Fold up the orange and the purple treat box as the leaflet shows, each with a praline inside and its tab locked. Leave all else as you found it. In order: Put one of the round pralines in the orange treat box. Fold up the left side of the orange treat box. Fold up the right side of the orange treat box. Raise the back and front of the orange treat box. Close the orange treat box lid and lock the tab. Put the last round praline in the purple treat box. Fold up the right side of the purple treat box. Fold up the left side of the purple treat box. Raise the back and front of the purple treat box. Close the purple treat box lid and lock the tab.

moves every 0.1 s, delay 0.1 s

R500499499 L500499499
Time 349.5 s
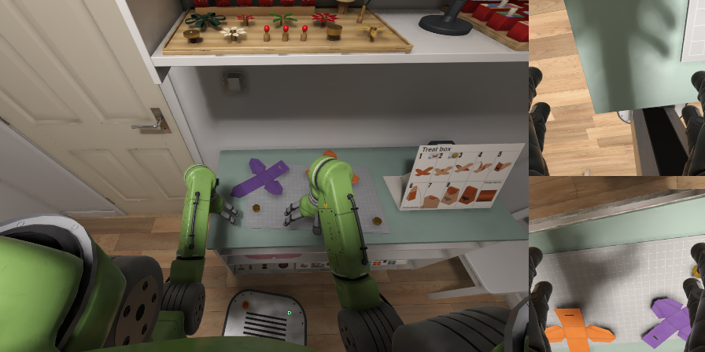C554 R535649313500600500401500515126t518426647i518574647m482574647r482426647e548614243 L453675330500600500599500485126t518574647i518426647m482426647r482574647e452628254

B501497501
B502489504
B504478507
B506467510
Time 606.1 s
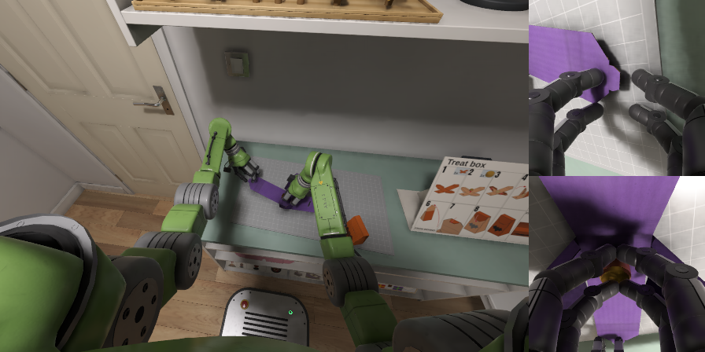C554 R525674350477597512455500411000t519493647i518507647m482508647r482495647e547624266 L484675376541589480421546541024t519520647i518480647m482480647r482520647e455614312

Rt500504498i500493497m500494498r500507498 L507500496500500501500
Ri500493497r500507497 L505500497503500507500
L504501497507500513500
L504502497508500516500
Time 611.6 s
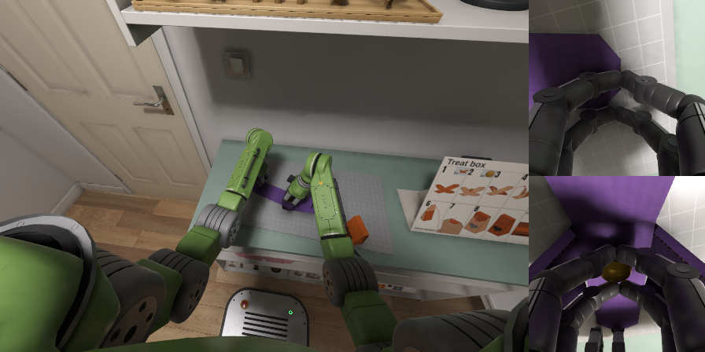C554 R525674350477597512455500411000t519493646i518506646m482508645r482495645e547624266 L490678374492600504411491546000t519508644i518497642m482494643r482504642e469622298

Rm500498500
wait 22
Ri500496499
hold
Lt500479487i500521487
Ri500496498
hold
hold
hold
hold
hold
hold
hold
hold
hold
hold
hold
hold
hold
hold
hold
Rt500502499
hold
hold
hold
hold
hold
hold
hold
hold
hold
hold
hold
L500499499t500485492i500515492m500520489r500481489
L500497500501500502500t500496498i500505498m500506497r500494497
L499494500502500503500t500501500i500499500m500499500r500501500
L499491500502499504500t500501500i500499500r500501500
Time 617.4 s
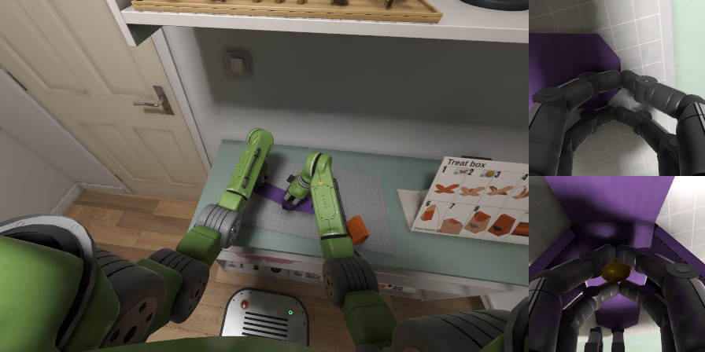C554 R525674350477597512455500411000t519493646i518506646m482508645r482495645e547624266 L490677374491599505412489546000t519509644i518497642m482493643r482505643e469622298

L500487501t500501500i500498500m500499500r500501500
L503483502t500502500i500498500m500499500r500502500
L506483502500501499500t500507500i500490501m500493500r500508501
L508485502499500498500t500512501i500484503m500488502r500514502
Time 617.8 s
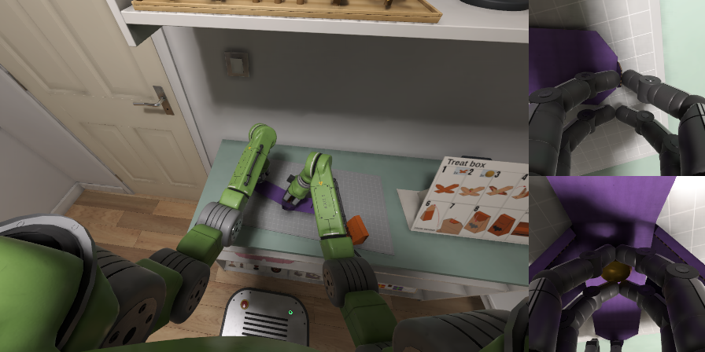C554 R525674350477597512455500411000t519493646i518506646m482508645r482495645e547624266 L490671375488599506412486545001t519512644i518494642m482491644r482507643e470620299

L507489502499500498500t500511502i500485504m500487503r500514503
L504493503499500498500t500506502i500490503
L502497501t500502501i500495502m500495501r500506502
Li500497501m500497501
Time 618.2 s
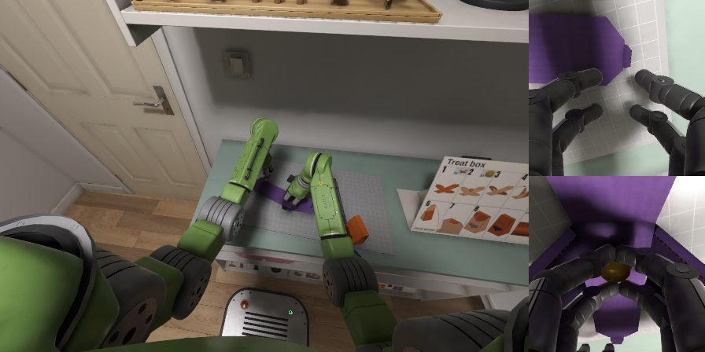C554 R525674350477597512455500411000t519493646i518506646m482508645r482495645e546624266 L493667376491599505411490545028t519523646i518479646m482479646r482521646e471617301

Lt500501500m500498500
hold
L499500499499500499500t500498500i500503500m500503500r500497500
L497501499496500493500t500497500i500505499m500505499r500495499
L494501498494500487500t500488496i500517494m500517494r500483494
